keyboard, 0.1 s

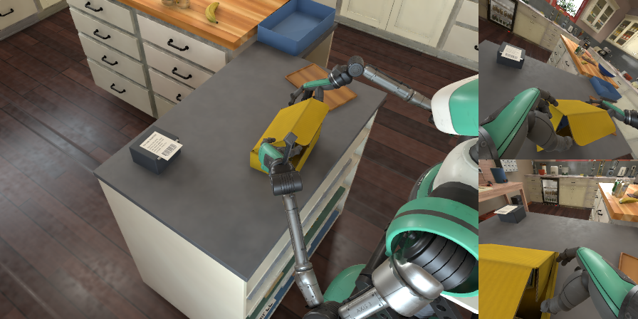R 217 929 1008, -30 83 -48, -80 5 60, 83, tips 18 -3 124, 24 94 125, 6 94 125, -10 40 66, -22 39 60. L 128 834 770, 54 42 73, 83 -16 -53, 46, tips 15 -5 125, 15 -88 126, 6 -43 74, -10 -40 66, -22 -39 59. Base. Camera 1871, 0 76 65, 100 0 0

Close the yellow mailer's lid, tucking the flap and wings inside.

R> x15 thumb -1 1 0 L> d7 w13
